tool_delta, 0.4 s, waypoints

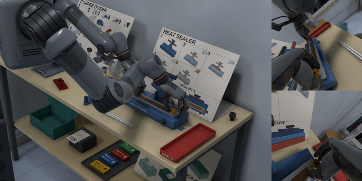R 178 926 1463, 0 100 1, 94 0 -34, 37, tips 17 20 124, 26 73 124, 6 74 125, -13 40 66. L 6 927 1622, 1 100 0, -79 1 61, 37, tips 16 -20 123, 26 -73 125, 6 -74 124, -13 -41 66. Base. Camera 1001, 1 50 87, 100 -2 0

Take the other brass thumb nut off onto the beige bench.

R499500500499499559499t500500500i500500500m500500500r500501499 L495500498499500558499t500500500i500500500m500500500r500500499
